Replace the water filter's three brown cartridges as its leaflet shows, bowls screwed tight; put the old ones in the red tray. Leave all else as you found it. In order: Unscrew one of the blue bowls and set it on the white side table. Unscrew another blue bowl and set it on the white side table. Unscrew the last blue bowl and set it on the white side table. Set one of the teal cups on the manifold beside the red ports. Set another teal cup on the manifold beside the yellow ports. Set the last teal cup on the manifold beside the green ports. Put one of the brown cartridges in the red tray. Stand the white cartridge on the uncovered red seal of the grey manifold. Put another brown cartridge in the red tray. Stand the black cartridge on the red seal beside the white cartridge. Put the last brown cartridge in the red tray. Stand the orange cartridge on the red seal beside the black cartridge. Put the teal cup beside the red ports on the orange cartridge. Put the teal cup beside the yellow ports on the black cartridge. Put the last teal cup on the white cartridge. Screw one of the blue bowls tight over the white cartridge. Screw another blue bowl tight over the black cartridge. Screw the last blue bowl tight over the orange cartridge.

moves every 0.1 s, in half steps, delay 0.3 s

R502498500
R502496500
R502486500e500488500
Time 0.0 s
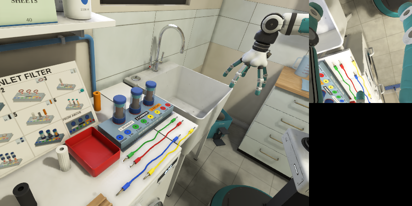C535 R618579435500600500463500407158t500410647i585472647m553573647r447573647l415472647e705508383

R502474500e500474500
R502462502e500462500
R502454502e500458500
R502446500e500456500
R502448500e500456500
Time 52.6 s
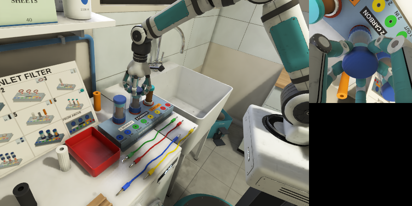C535 R498605431500600500436500423048t500469645i530491645m519526645r482527646l469489646e573488389

R502494502500392500500t500502499i497501499m498498499r502497499l503501499
R502494502500392500500t500499500i501500500m500500501r500500501l500500501
R502496500500392500500m501500500r500500499l500500499
R502496500500406500500t500500499r500500499l500500499
R502498500500446500500t500500499i500499499m500500499l500500499
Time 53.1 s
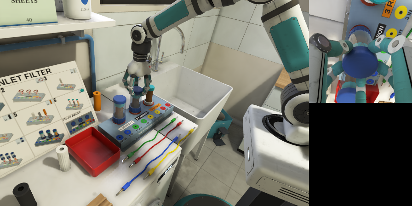C535 R498605432500600500529500404051t500467646i531491646m519527646r480528647l468489646e573488389

Rt500496500i503498500m502502500r499503500l497499500
Rt500491501i509496500m505506500r496506500l492498500
Rt500491501m506507500r495507500
R504498501500500500500t500495500m504505500r496504500
R504498501500512500500t500498500r498501500
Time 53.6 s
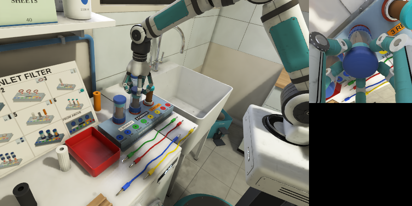C535 R498605432501600500574500433057t500464646i534489646m521529646r479530646l466488646e573488389

R502498498500552500500
R502498498500590500500
R502498500500604500500
R502498500500606500500
R502498500500608500500
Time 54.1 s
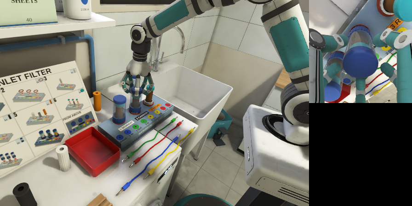C535 R498604432501600500554500416070t500457646i541487646m526535646r475535646l459487646e573488389

R502500500500608500500
R504498501500608500500
R504498501500606500500
R502498500500606500500
R502498500500608500500
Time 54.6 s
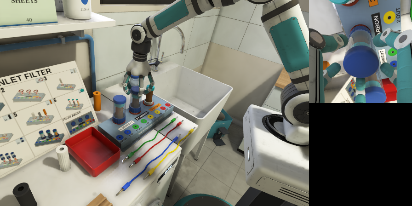C535 R498605432500600499460500409070t500457646i541487646m526535646r474535646l459486646e573488389

R502498500500608500500
R502498500500606500500
R502498500500606500500
R502498500500608500500
R502498500500608500500
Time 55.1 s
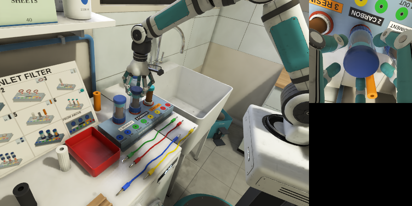C535 R498605432500600500401500484070t500457646i541487646m526535646r474535646l459486646e573488389

R502498498500606500500
R502498498500606500500
R502498500500608500500
R504498501500608500500
R504498501500606500500
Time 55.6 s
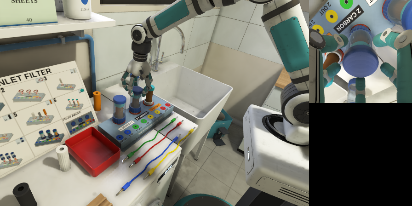C535 R498605432500600500432500574070t500457646i541487646m526535646r474535646l459486646e573488389

R502498500500606500500
R502498500500608500500
R502498500500608500500
R502498500500606500500
R502498500500606500500
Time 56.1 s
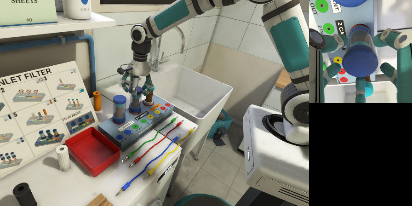C535 R498604432500600500525500597070t500457646i541487646m526535646r474535646l459486646e573488389

R502498500502608500500
R502498500502608500500m499499500
R502498498500606500500t500504500i496501500m497497500r503496500l504501500
R502498500500600500500t500507500i493502500m495494500r505494500l507502500
R502498500500536500500t500510500i490503500m494492500r506492500l510503500
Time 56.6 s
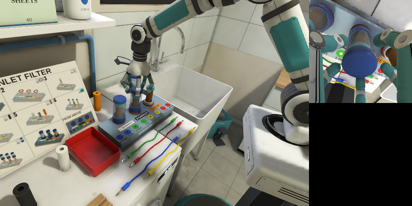C535 R498604432500600501595499532070t500457646i541487646m526535646r474535646l459486646e573488389

R504498501500452500500t500510500i490503500m494492500r506492500l510503500
R504498501500404502500t500505499i493502498m495493498r505493498l507503498
R502498500500394502500t500515493i480507490m487482489r514481489l521508490
R502498500500394500500t500526486i467511479m479470478r523470477l535513478
R502498500500392500500t500529483i463512475m477467474r525467473l539514474
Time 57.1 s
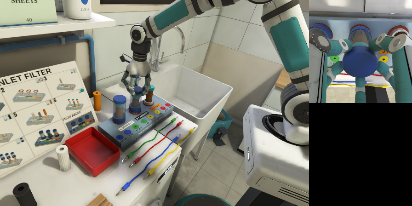C535 R498604432500600500600500508052t500466647i532489646m520528647r479528647l467488647e573488389

R502496500500392500500
R504494501500392500500l537513475
R504494503500392500500i464513476
R504494503500392502500
R504494503500394502500
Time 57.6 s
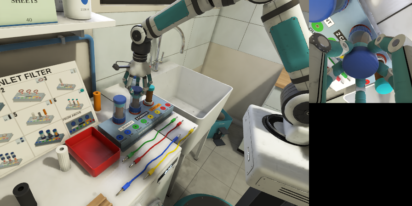C535 R498605431500600500548500588048t500468645i530489645m518526645r481526645l470490645e573488389

R502494502500394500500
R502494502500392500500
R502494502500392500500
R502494502500392500500
R502494502500392500500r523467475
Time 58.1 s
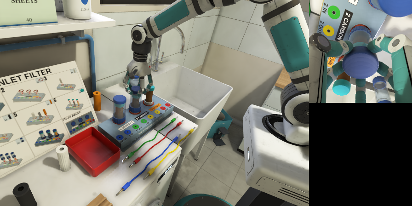C535 R498605431500600500453500588048t500468645i530490645m518526645r481526645l470490645e573488388

R502494502500394500500
R502494502500394500500
R502494502500392500500
R502494502500392500500
R502494502500392500500
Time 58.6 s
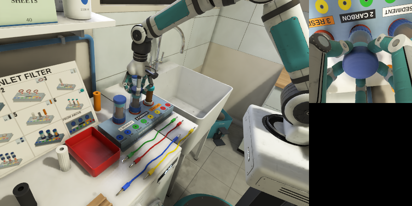C535 R498605431500600500400500509048t500468645i530490645m519526645r481526645l470490645e573488389

R502494502500392500500
R502494502500392500500
R502494502500394500500
R502494502500394500500t500526485i465513478m479468476r522468476l535511477
R502494500500392500500t500513494i482507491m489483491r512483491l519506491
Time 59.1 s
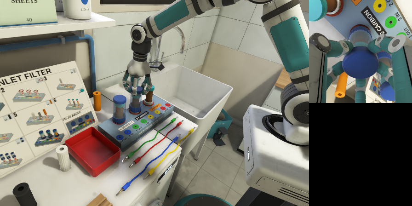C535 R498604431500600499439500421048t500468645i530490645m518526645r481526645l470490645e573488389

R502494500500392500500t500499500i499500500m500499500r500499500l501500500
R502494502500392500500i500499500m500501500r500501500l500501500
R502494502500392502500i500499500l500501500
R502496500500412502500t500500499m500499500r500499500l500500499
R504498501500454500500t500499499i500500499m500499499r500499499l500500499
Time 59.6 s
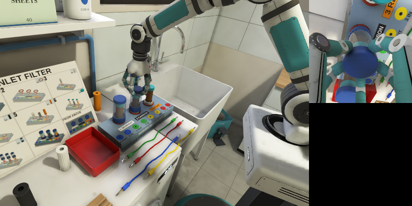C535 R498604431501600500533499405051t500467645i532489645m520528646r480528646l468489645e573488389

Rt500495500i505498499m503503499r497503499l496498499
Rt500491501i509497500m506506500r496506499l492498500
Rt500493502i507498502r495507500l492498501
Rr497504501l495499501
R502498498500506500500m501501501r499501501
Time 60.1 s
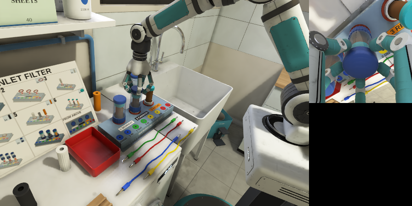C535 R498604432501600500574499433058t500463645i534488645m521530645r478530646l465488645e573488389

R502498498500540500500i501500500l500500501
R502498500500578500500
R502498500502600500500
R502498500502604500500t500499500
R502498500500606500500
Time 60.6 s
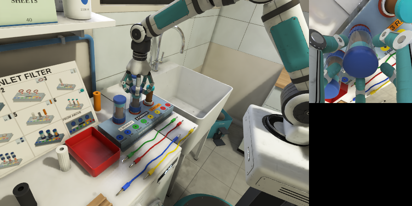C535 R498604432501600500559499420070t500458647i540487646m525535647r474535646l459487646e573488389

R504498501500606500500
R504498501500604500500
R502498500500604500500
R502498500500606500500
R502500500500606500500
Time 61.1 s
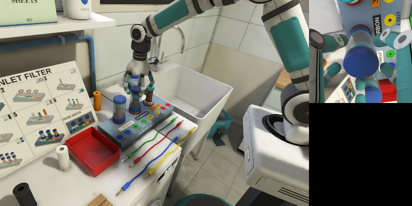C535 R498604432501600500467500405070t500457647i541487646m525535647r475535646l459487647e573488389

R502498500500604500500
R502498500500604500500
R502498500500606500500
R502498498500606500500
R502498498500604500500
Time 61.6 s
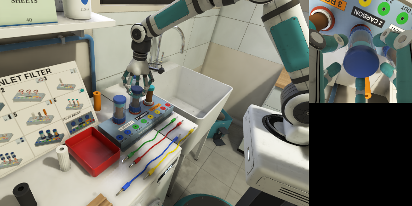C535 R498604432500600500407500464070t500457647i541487646m525535647r475535646l459487647e573488389

R502498500500604500500
R504498501500606500500
R504498501500606500500
R502498500502604500500
R502498500502604500500
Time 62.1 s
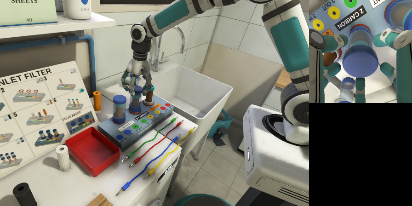C535 R498604432500600500424500565070t500457647i541487646m525535647r475535646l459487647e573488389

R502498500500606500500
R502498500500606500500
R502498500500604500500
R502498500500604502500
R502498500500606502500
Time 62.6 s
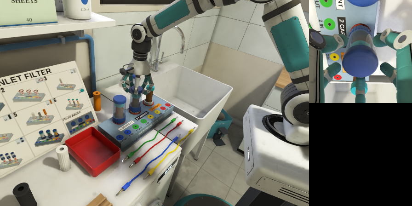C535 R498604432500600500502500600070t500457647i541487646m525535647r475535646l459487647e574488388

R502498500500606500500
R502498500500604500500
R502498500500604500500t500501500i499500500m499499500r501499500l502500500
R504498501500606500500t500505500i496501500m497496500r503497500l505502500
R504498501500596500500t500508500i493502500m495493500r505494500l508503500
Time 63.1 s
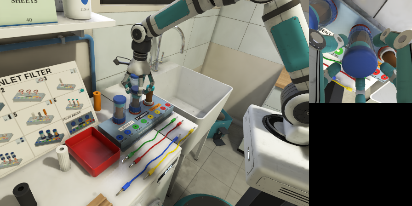C535 R498604432500600500589500546070t500457647i541487646m525535647r475535646l459487647e574488388

R502498498500526500500t500510500i490503500m494492500r506492500l510503500
R502498498500444500500t500505500i491503500m497496500r504495500l505502500
R502498500500402500500t500505500i496502500m497496500r503496500l500500499
R504498501500394500500t500504499i497501499m497496499r503496499l506503498
R504498501500392500500t500516493i480507491m487481490r513482490l524508489
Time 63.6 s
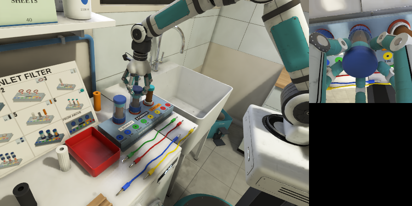C535 R498604432500600500600500490053t500465647i533489646m520528647r479528647l467489647e574488388

R502498500500392500500t500527486i466511480m479470479r522470479l537513478
R502498500500392500500t500530484i463512476m477468475r523468476l539514475
R504496503500392502500t500528485i464510477m478468476r523470477l537513476
R504494503500392500500l536513477
R502494502500392500500i464509478m479469477r522471478
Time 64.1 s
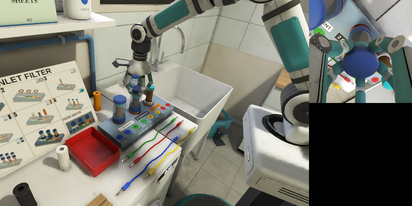C535 R498604431500600500563500578048t500468646i531491646m518526646r481526646l470489646e574488388

R502494502500392500500r522471478
R502494502500394500500
R502494502500394500500
R502494502500392502500
R502494502500392502500
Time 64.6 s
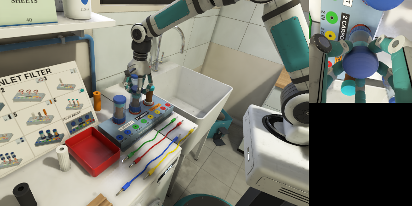C535 R498604431500600500469500595048t500468646i531491646m518526646r481525646l470489646e574488388

R502494502502392500500i463509477m479468477r523471478l536514477
R502494502502392500500
R502494502500392502500
R502492502500394502500
R502492500500394500500
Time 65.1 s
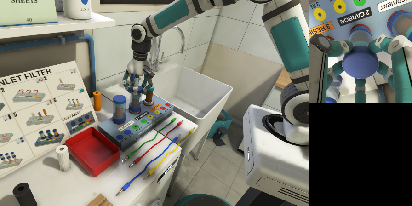C535 R498604431500600500404500526048t500468646i531491646m519526646r481526646l470490646e574488388

R502492500500392500500
R502492500500392500500
R504492501500392502500
R504492501500392502500i463508477r521470478l536512478
R502490502500392500500
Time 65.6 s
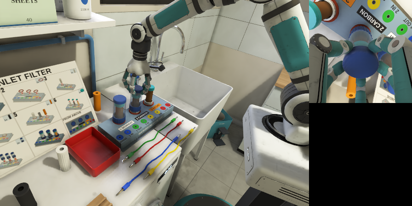C535 R498603432501600500425500434048t500468646i531490646m519526646r482526646l470490646e574488388

R502496500500392500500
R502500498498394500500
R504498499500394500500
R504496501500392500500
R502496500500416500500
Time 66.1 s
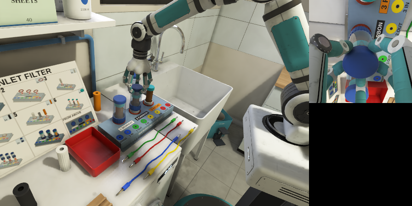C535 R498602432500600500515500401048t500468646i531490646m519526646r482526646l470490646e574487388

R502498500500460500500
R502498500500490500500
hold
hold
hold
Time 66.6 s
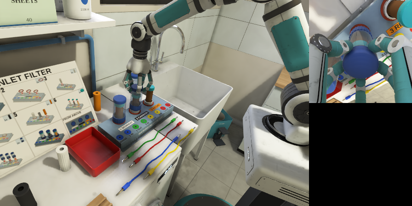C535 R498602432501600500574500432048t500468646i531490646m519526646r482526646l470490646e574487388

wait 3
R502478498
R503454496500502500500i462508476l536511477
R502424498500516500500
R504404501500530500500
R504394503500538500500
R502400509500540500500
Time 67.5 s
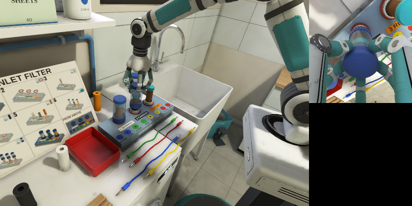C535 R498598431501600500573500432048t500468646i531490646m519526646r482526646l470490646e575486387

R502428533500540500500
R500460561500540500500
R501494586498538500500
R501520600500538500500
R503544598500540500500
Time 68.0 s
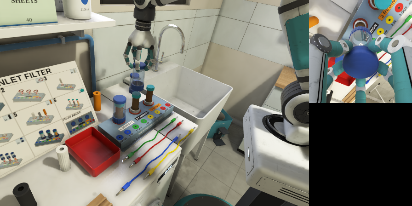C535 R498574434500600501547500412048t500468646i531490646m519526646r482526645l470489646e582481385

R503558586500540500500
R503576568502538500500
R502590551502538500500
R503600537502540500500
R502600529502540500500
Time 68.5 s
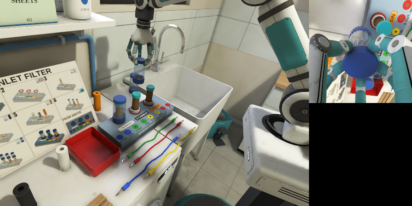C535 R498581458501600499512499401048t500468646i531490646m519526646r482526645l470489646e575491398

R502600519502538500500
R502592511500536502500
R501570504500522502500t500528484m478468476l536511478
R502542500502508500500t500522489i470507484m482475484r517476485l529509485
R502518498t500508497i489502496m493491496r506491496l511503496
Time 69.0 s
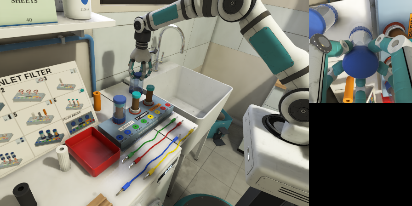C535 R498607469501600500476500403048t500468646i531490646m519526646r481526645l470489646e568504407

Rt500499500i500500501m500500501r500500501l500501500
Ri500499500m501500500r500501500l499500500
hold
Rt500500499i500500499m500500499r500500499
Rt500498500i502499500m501502500r499502500l498499500
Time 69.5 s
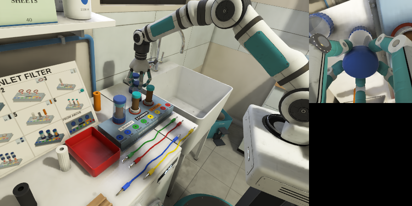C535 R498618469500600500466500406050t500466646i532490646m519527647r481527646l469489646e566509410

Rt500494500i505498500m503505500r496505500l494498500
Rt500493500i506498500m504506500r495505500l492498500
Rt500496500i504499500m503504500r497503500l495499500
Rl498500500
hold
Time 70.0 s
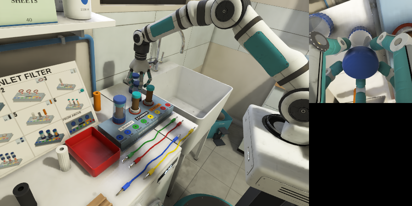C535 R498618469501600500466500406059t500462646i536488646m522530647r478531646l465488646e566509410

hold
R500476498t500497500i503499500m502502500r498503500l497499500
R501456496500502500500
R498446489500516500500
R496452477500532500500l499500500
R491456453500538502500
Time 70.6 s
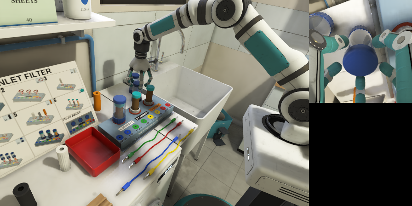C535 R497615469500600500466500406068t500458646i540487646m525534647r475534646l460487647e567509409

R488460428500538502500
R483464411500538500500
R484468405500540500500
R484474403500540502500
R485476401500540502500
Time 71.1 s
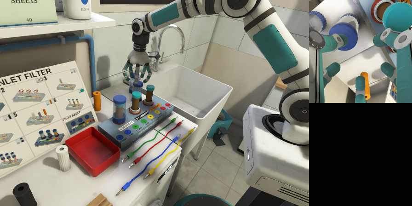C535 R495603458499600500440500420071t500456646i541487646m526535647r474535646l458486647e569499402

R483482403498538500500
R478486404498538500500
R472490405498540500500
R469492408498540500500
R470496425498538500500
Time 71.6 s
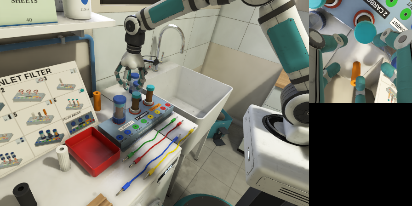C535 R490598431499600501415500447071t500456646i542487646m526535647r474535646l458486647e571490389

R474498446498536500500
R485500473498522500500
R497500493498508500500
hold
hold
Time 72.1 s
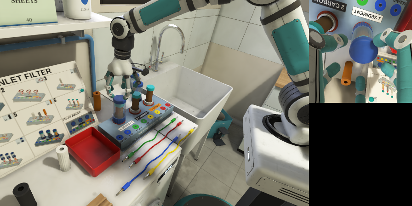C535 R482597411500600500402500479071t500456646i542487646m526535647r474535646l458486647e568489380

R502516500t500501500i499500500m499500500l501500500
R502536500t500502500i496501499m497496499r502497500l505502499
R502542500t500500501i499500500m499500500r500500501l501500500
R502534500500508500500t500503499i495501499m497496499r503496499l505502499
R504520501500544500500t500499500i501500500m501501500r500501500l498500500
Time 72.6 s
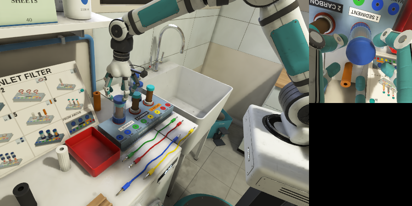C535 R482599411500600500402500480071t500457646i541487646m526535647r474535646l459486647e567490380

R504506501502582500500
R504498501502602500500t500499501i503499501
R502496500500608500500
R502498500500608500500
R502498502500608500500
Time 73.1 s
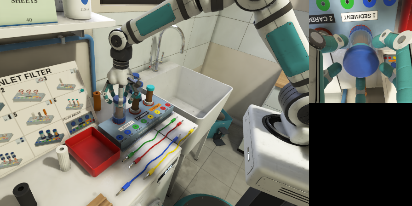C535 R481606411500600500402500521069t500457646i540487646m525534646r475534646l460487646e565492381

R502498500500606502500
R504498501500606502500
R504498501500608500500
R502498502500608500500
R502498500500606500500
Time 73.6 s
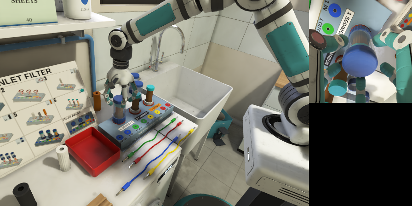C535 R481606411500600500464500593069t500457647i541487647m525534646r475535646l459487646e565492381

R504498501500606500500
R504498501500608500500
R502498500500608500500
R502498500500590500500
R502498500500550500500
